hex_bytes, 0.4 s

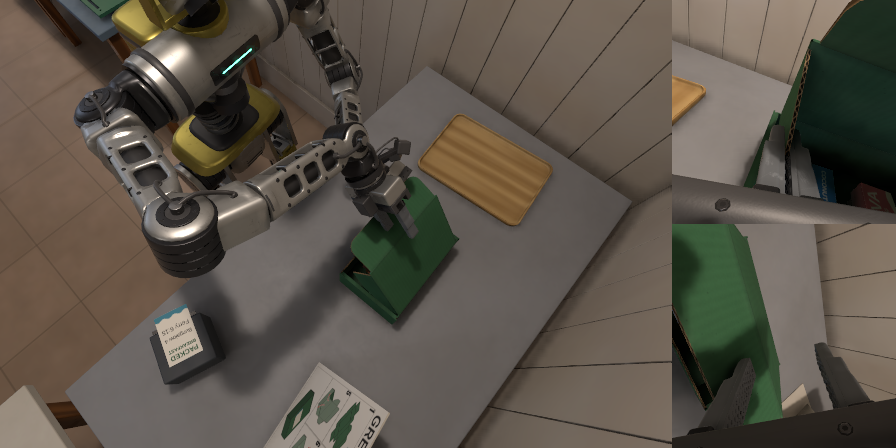R 120 669 269, 51 76 -41, 58 -65 -48, 56. L 200 798 365, 79 24 -56, -56 -7 -83, 2. Base. Camera 926, 0 92 38, 100 0 0

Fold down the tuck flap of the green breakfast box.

7F47039778597F97FF633800800800800800800FFF800800800
